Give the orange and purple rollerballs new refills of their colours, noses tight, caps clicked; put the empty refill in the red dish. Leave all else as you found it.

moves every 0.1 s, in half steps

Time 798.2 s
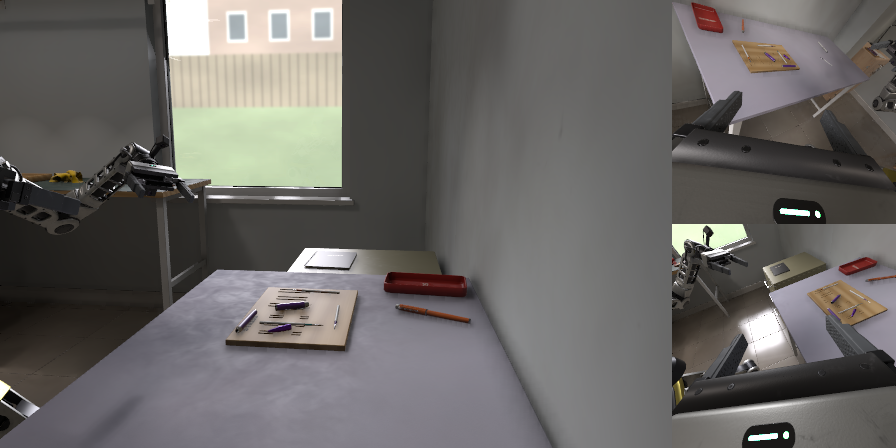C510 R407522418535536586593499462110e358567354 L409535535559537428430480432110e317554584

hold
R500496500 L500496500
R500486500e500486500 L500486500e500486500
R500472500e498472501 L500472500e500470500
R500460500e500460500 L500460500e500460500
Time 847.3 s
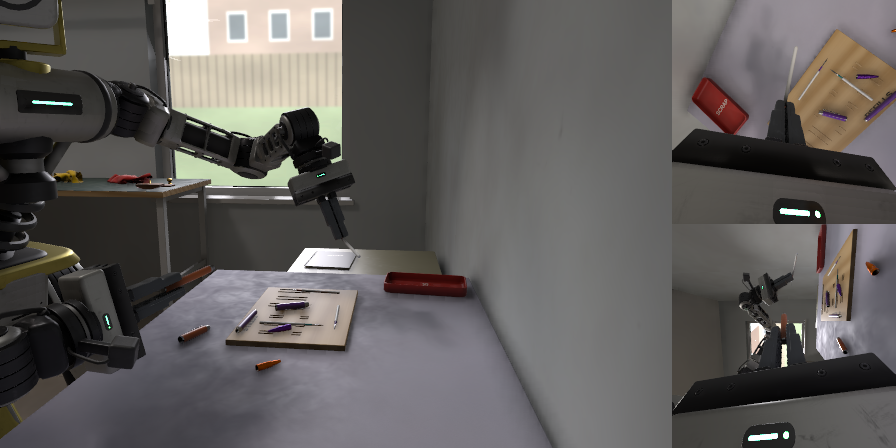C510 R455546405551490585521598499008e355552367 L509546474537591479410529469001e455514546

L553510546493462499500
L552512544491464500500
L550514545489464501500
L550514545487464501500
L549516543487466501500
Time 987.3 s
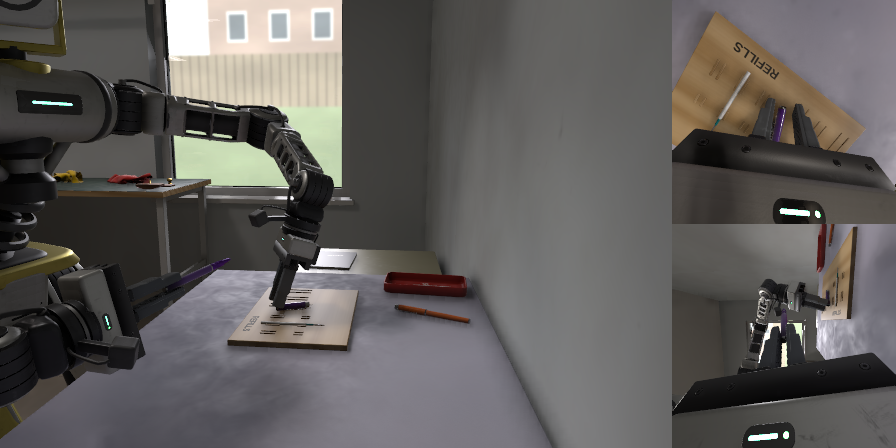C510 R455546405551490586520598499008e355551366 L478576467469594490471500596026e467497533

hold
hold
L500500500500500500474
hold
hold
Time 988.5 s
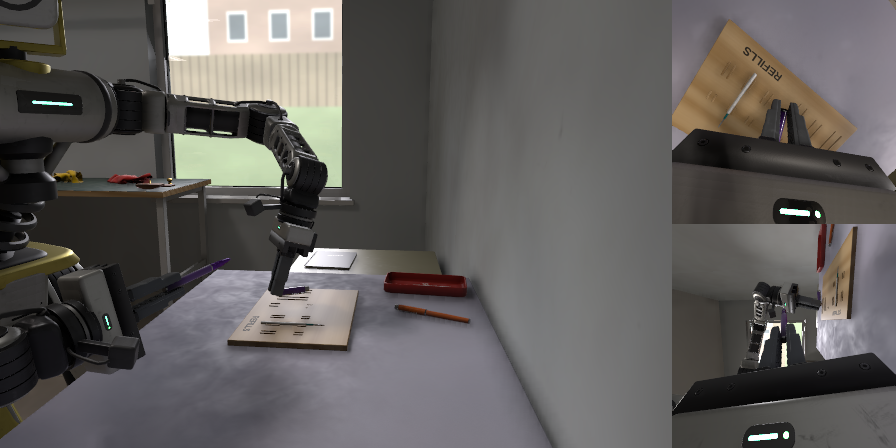C510 R455546405551490586520598499008e355551366 L478568465475596488464502593011e466494535

L502442471494474478500e496460515
R500500500 L499446465495474476500
L498450459493474477500
L496452453491472480500
L492452446491470485500
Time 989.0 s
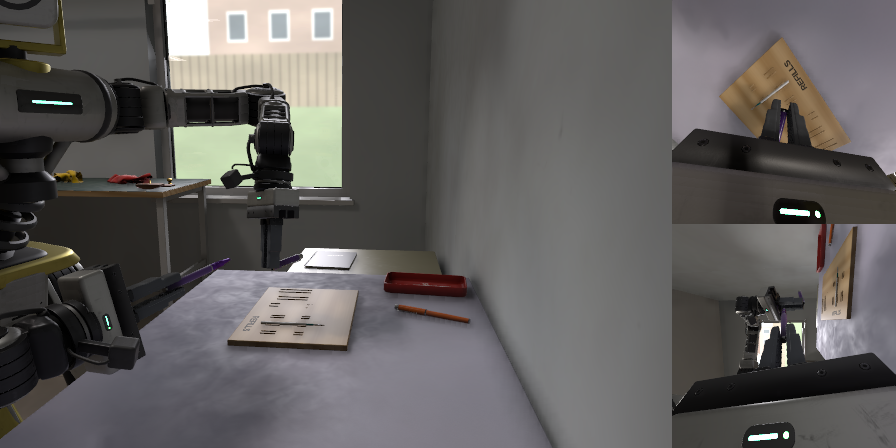C510 R455546405551490586520598499008e355551366 L477554455499598478444518581011e466485537

L488452437488468488500
L484456428487468495500
L478460424486468502500
L475470423486468504500e514486445
L472480427486470502500e511488444
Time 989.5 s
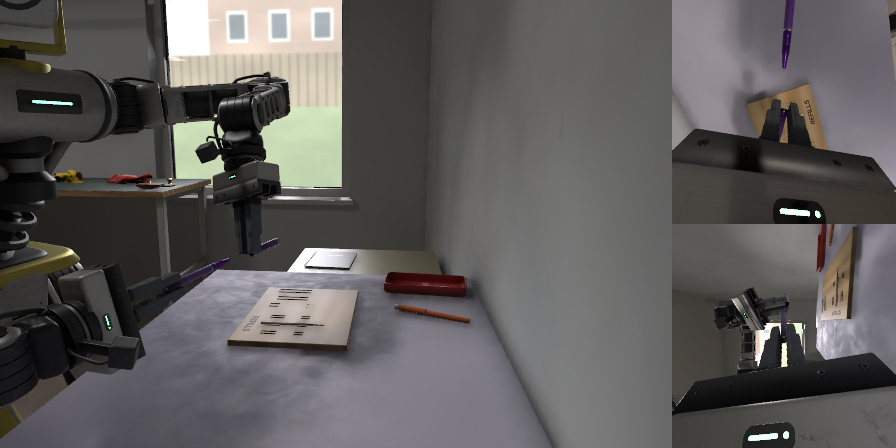C510 R455546405551490586520598499008e355551366 L471544435509594468423527558011e470480525

L475490441489480501500
L479498461495490498500
L489502481497496499500
hold
hold
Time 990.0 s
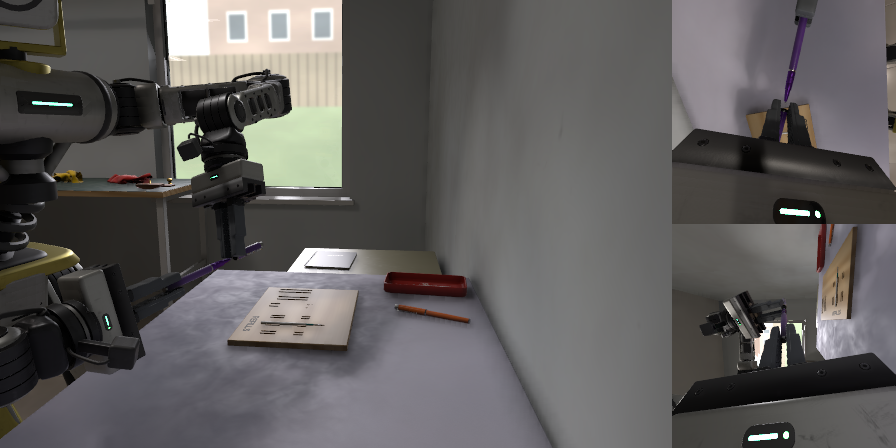C510 R455546405551490586520598499008e355551366 L468543428512593465419529551011e471480517

hold
L497502493
L492504484502500499500
L489504481
L490502483
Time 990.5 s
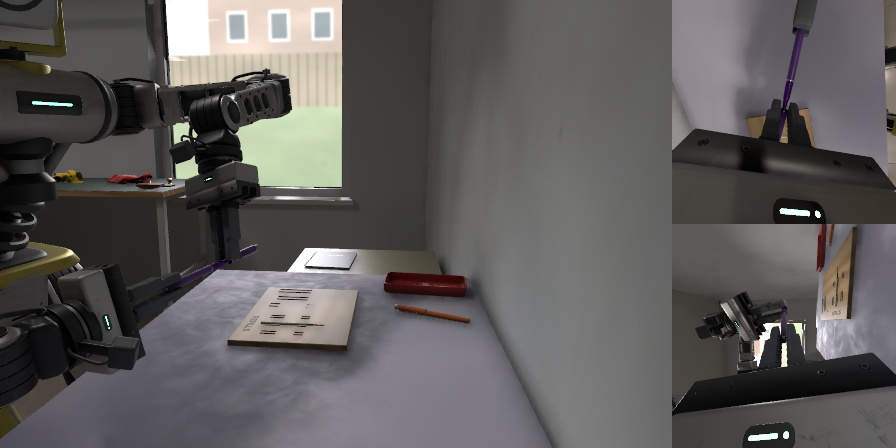C510 R455546405551490586520598499008e355551366 L466544424512593466420529552011e471480514

L491502486
L492502488
L493500490
L497500493
L499502494
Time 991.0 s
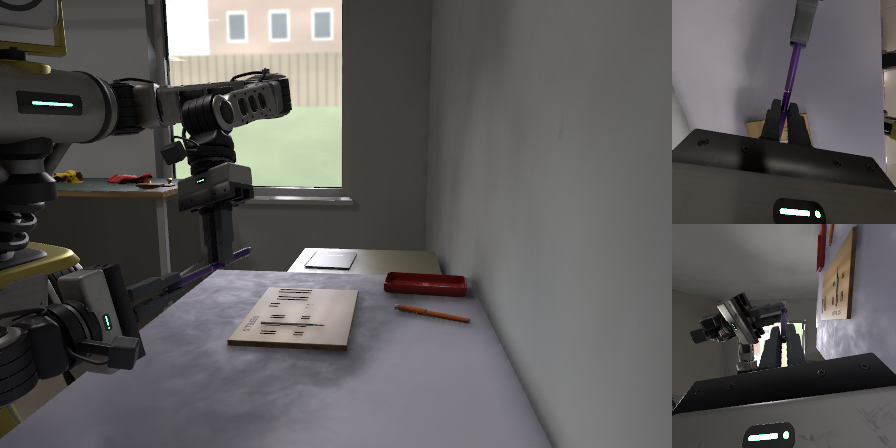C510 R455546405551490586520598499008e355551366 L464544422512593466420529552011e472480511

L500502496
L498502496
L496502500
L496500500
L499498498
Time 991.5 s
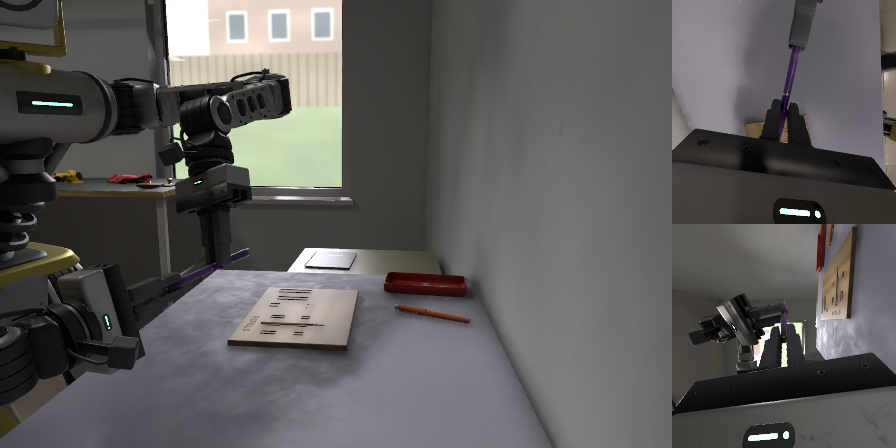C510 R454546405551490586520598499008e355551366 L464544421512593466420529552011e472480510

hold
hold
hold
L498500496
L497500493
L496502491
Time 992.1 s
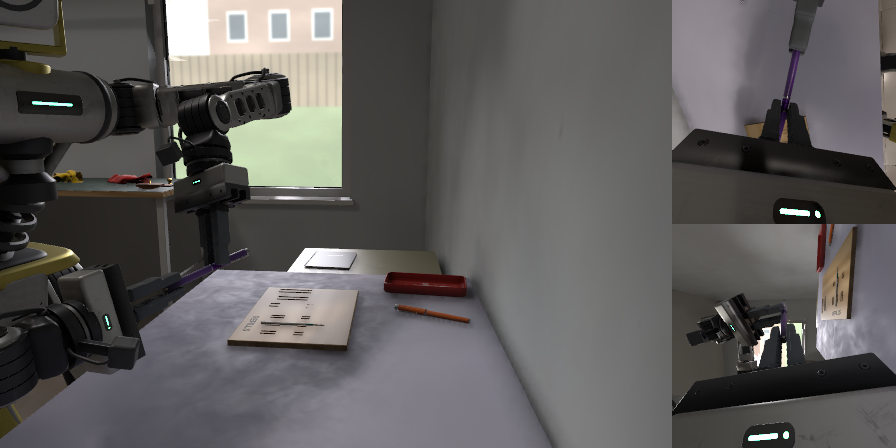C510 R455546405551490586520598499008e355551366 L463544420512593466419529552011e472480509

L494502492
L493502490
L493500490
L496500491
L497500493
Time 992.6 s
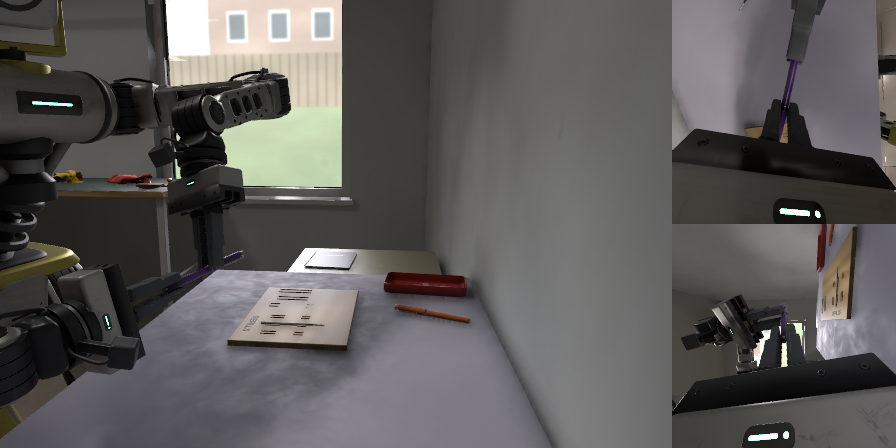C510 R455546405551490586520598499008e355551366 L462544417512593466420529552011e472481506

L497502495
L497500495
hold
L499500498
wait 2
L500500500500500500521
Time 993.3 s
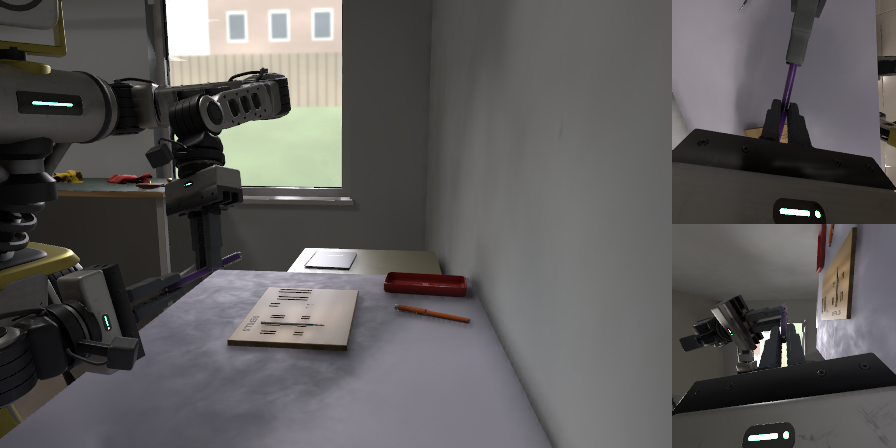C510 R455546405551490585520598499008e355551366 L461545417512593466419529552011e472481505

hold
hold
hold
L503500505502498499500
L510500517507496497500
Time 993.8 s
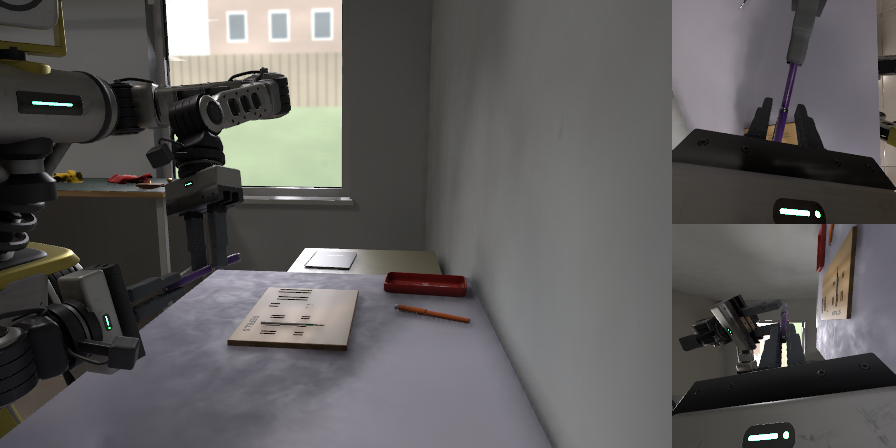C510 R455546405551490586520598499008e355551366 L462544418513594467419529551032e472481505

L520500533514496491500
L530502545520494486500
L534500553524492484500
L534500555525490484500
L529500548523492487500e496474495
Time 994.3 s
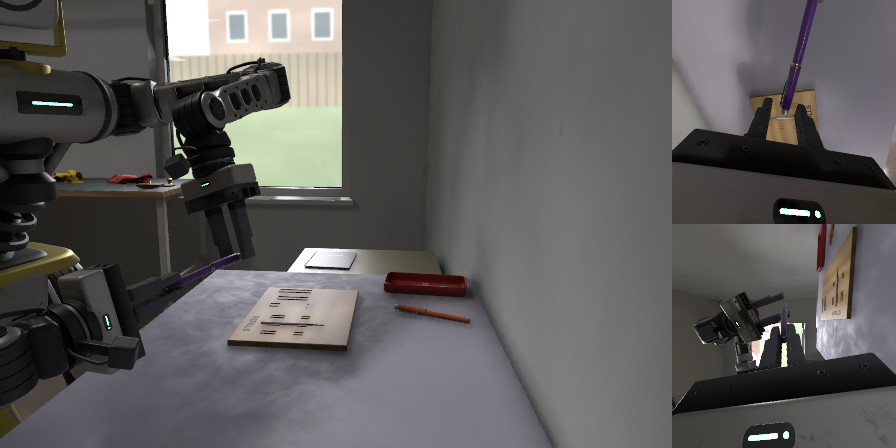C510 R455546405551490586520598499008e355551366 L470545430527596487419529551032e471476506

L521500534515494491500
L513500518508496494500
L506500508
L501500502502500499500
hold
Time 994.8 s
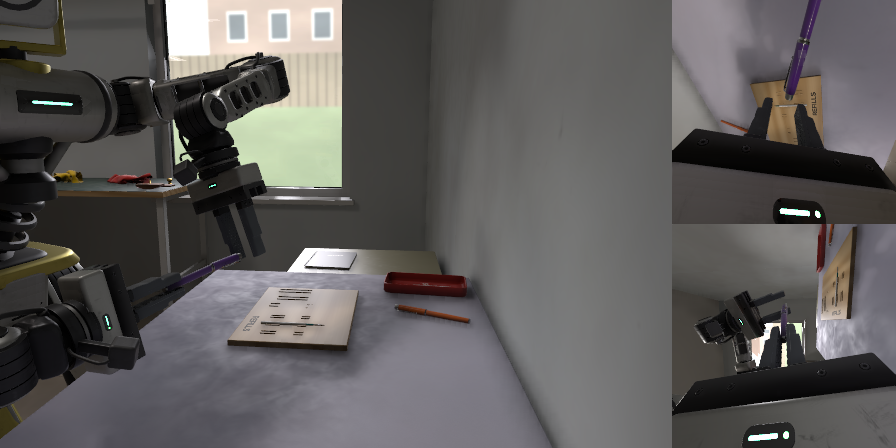C510 R455546405551490586520598499008e355551366 L472545434530595493419529551032e471473506

L499500498500500500468
hold
hold
L500500500
L497500495
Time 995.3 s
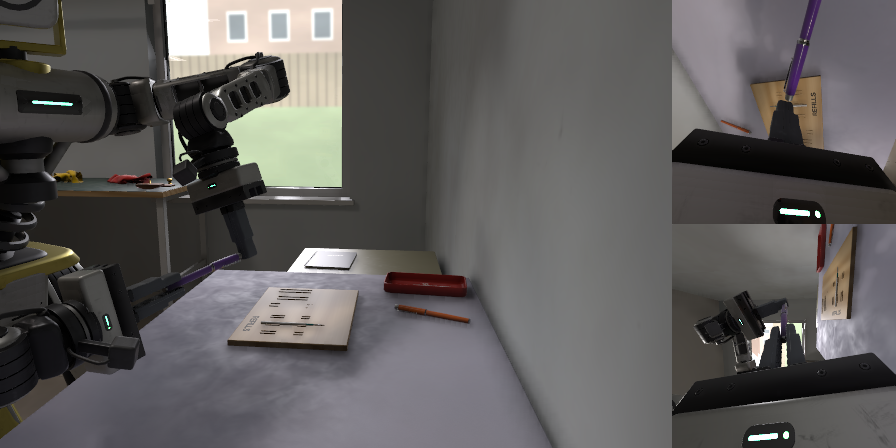C510 R455546405551490586520598499008e355551366 L472545434530595493419529551000e471473506

L492502488
L489502481
L488502479
L484502476
L481504474
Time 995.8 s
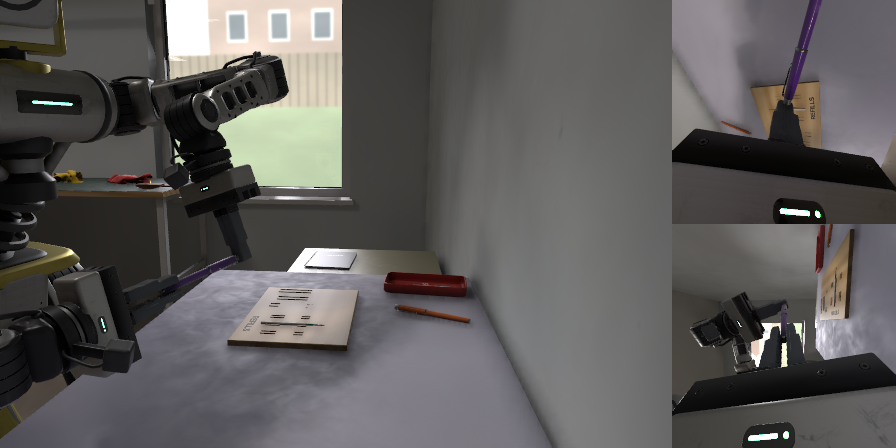C510 R454546404551491585520598499008e354551365 L471545430531595495419529551000e470473501

L480504472
L478502468
L477502469
hold
hold
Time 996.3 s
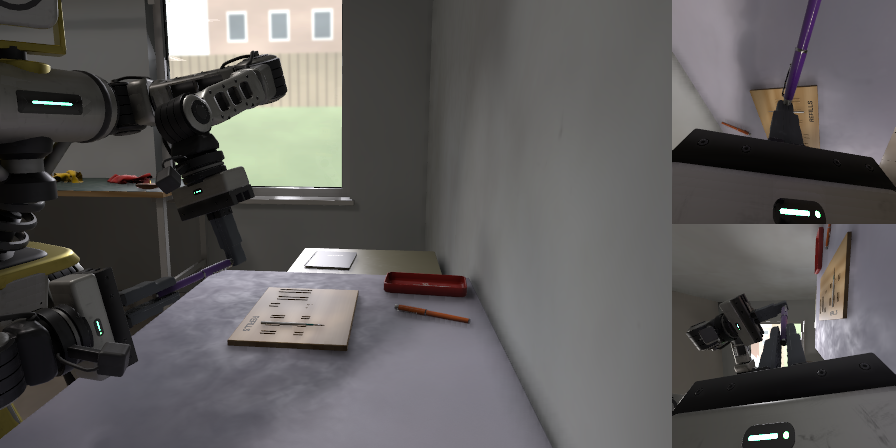C510 R454546402552491585520598498009e354551365 L469546428532595497419529550000e470474497

hold
L493498494
L501498506
L508498516
L511498519496502502532
